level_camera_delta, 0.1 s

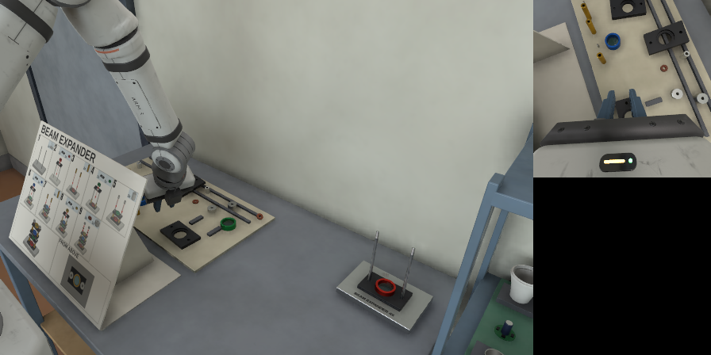R -249 550 810, -29 86 42, 83 1 55, 25. Base. Camera 629, 0 51 86, 100 0 0

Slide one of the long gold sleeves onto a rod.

R455499527501485501500 B500500500
